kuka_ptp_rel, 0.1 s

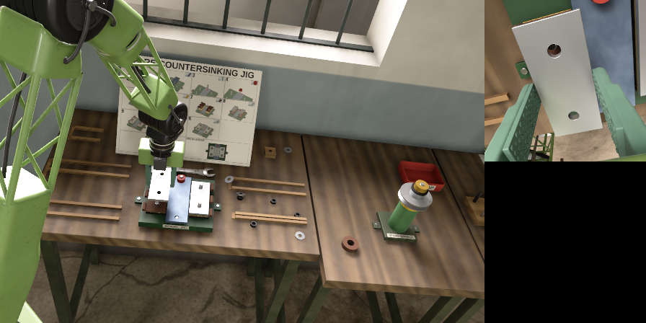R joints -12 20 131 0 29 -31, 594 117 82, 1 0 -100, 69 -72 1, 52. Torso joints 539. Base. Camera 17 -529 1003, 60 42 -68, 67 -73 15

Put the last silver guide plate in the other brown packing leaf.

PTP_REL {A1 0.00, A2 0.01, A3 0.05, A4 0.03, A5 -0.04, A6 -0.03}
GRIP(39.5)
